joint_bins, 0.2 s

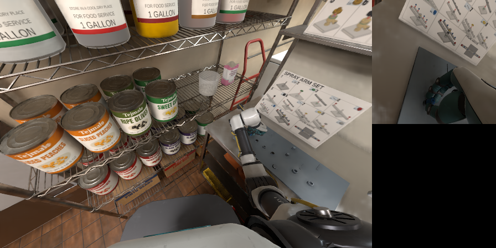R joints 20 20 84 -17 -93 71, 469 -466 915, 0 0 -100, 19 -98 0, 6, tips 15 35 124, 24 55 125, 6 57 125, -10 40 64, -21 39 57. Torso joints 425. Base. Camera 71 -15 1525, 65 -8 -76, -13 -99 0

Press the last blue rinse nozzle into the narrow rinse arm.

130 129 133 129 122 126 0 128 127 128 128 128 128 128 127 127 128 128 126 129 129 127 128 128 128 128
